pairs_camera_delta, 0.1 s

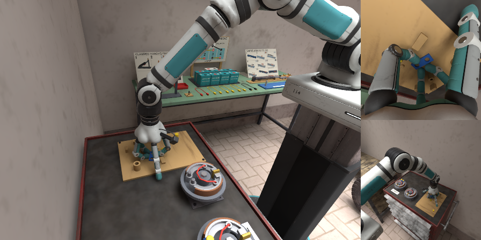R -104 130 688, -5 85 53, -100 -3 -5, 19, tips 0 -16 132, 103 -34 138, 10 15 133, -10 15 132, -106 -34 135. Base. Camera 476, 5 -85 -52

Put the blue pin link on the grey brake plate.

position x=+0 y=+0 z=+0 rotation rx=-0.2 ry=+0.0 rz=+0.0 grip=-15 thumb thumb_x=+0 thumb_y=+4 thumb_z=-3 index index_x=-5 index_y=+2 index_z=+4 middle middle_x=-2 middle_y=-4 middle_z=-3 ring ring_x=+2 ring_y=-4 ring_z=-3 little little_x=+5 little_y=+2 little_z=+4 | base forward=+0 left=+0 turn_left=+0.0
